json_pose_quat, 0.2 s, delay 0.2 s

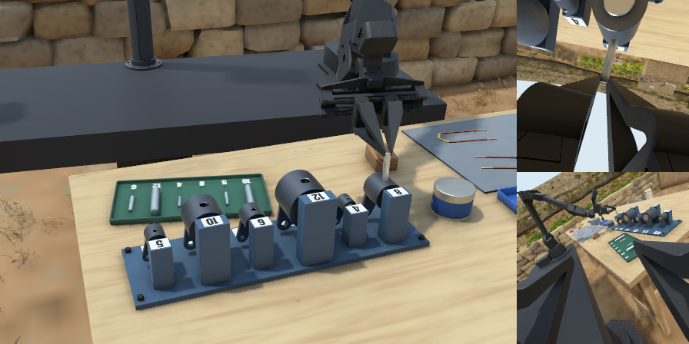R 262 -272 197, 36 93 -8, 91 -37 -20, 66. L 556 288 131, 93 -12 -34, 13 99 3, 8. Camera 1215 -41 480, -86 20 -48, 22 97 1
{"right": {"position": [0.262, -0.272, 0.197], "rotation": [0.438, -0.644, -0.354, -0.518], "gripper": 0.066}, "left": {"position": [0.556, 0.288, 0.131], "rotation": [0.575, 0.063, 0.816, -0.028], "gripper": 0.008}}

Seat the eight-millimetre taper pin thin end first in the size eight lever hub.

{"right": {"rotation": [0.439, -0.644, -0.354, -0.517]}, "left": {"position": [0.557, 0.288, 0.130], "rotation": [0.574, 0.064, 0.816, -0.028], "gripper": 0.000}}
